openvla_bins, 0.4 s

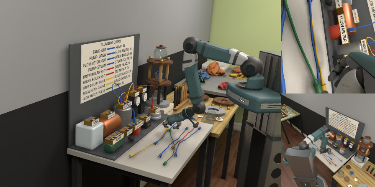R 179 211 2053, -21 65 73, -98 -15 -15, 14, tips 17 27 106, 17 67 108, 7 44 74. Base. Camera 777, 6 -96 -27

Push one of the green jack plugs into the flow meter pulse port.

130 133 130 127 129 128 36 128 128 128 128 128 128 128 128 128 128 128 128
